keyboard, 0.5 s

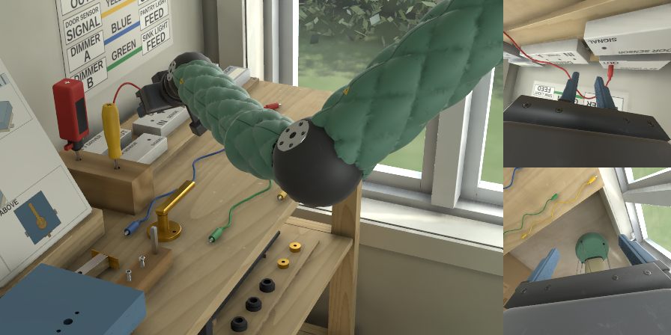R 280 453 1654, 0 100 0, 66 0 75, 110. L -215 697 1542, -47 60 65, -83 -4 -56, 30. Camera 795, -1 48 88, 100 2 0

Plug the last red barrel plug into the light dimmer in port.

R> a2 f1 w1 L> d86 f4 w68 k5 e31 j1
